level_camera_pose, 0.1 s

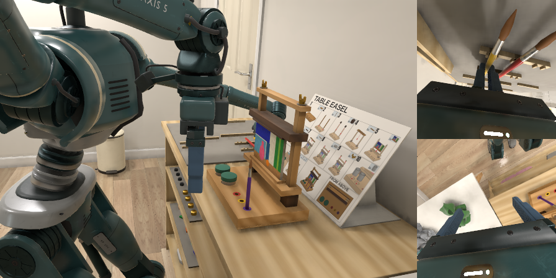R -11 217 483, 0 100 0, 0 0 100, 110. L 233 455 1295, -16 79 60, -97 0 -26, 8. Base. Camera 483, 1 33 94, 100 -4 0
R497554371500600500500500600110 L558614574484579560403500474008 B500500500

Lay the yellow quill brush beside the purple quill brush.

L558612574484579560403500474000
